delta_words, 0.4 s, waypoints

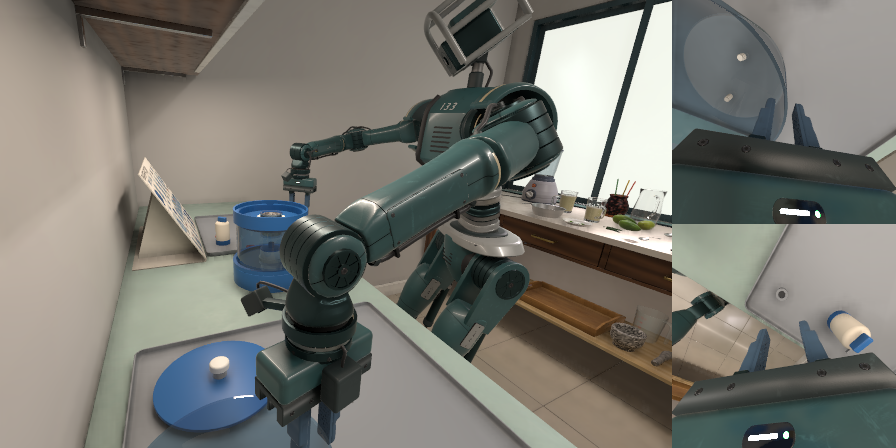R -117 296 1146, 0 100 0, -97 0 23, 42. L -6 316 266, 0 100 0, 74 0 67, 25. Base. Camera 407, 2 28 96, 100 -6 0

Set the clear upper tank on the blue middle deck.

R right 0 L down 1 tipaway 0 close 25 B500500500
